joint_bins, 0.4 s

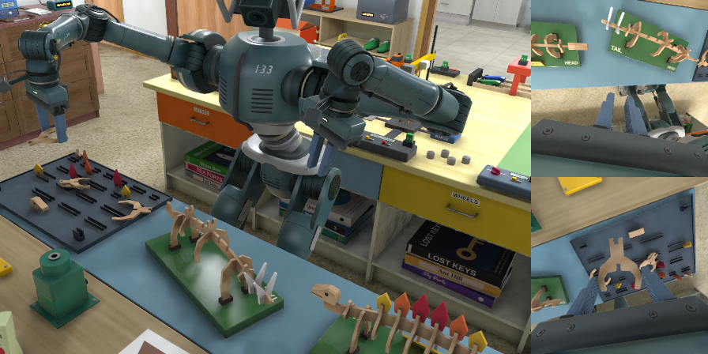R joints 119 41 -112 80 -70 94 42, 519 -269 246, -2 -6 -100, -11 -99 6, 70. L joints 124 75 -95 99 -65 110 19, 381 377 310, 0 -20 -98, -22 -96 20, 19. Torso joints 309. Base. Camera 1121 774 745, -72 -50 -49, -58 81 3

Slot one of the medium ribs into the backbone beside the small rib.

128 132 142 139 146 122 89 138 123 103 139 132 169 92 181 43 129 128 128 128
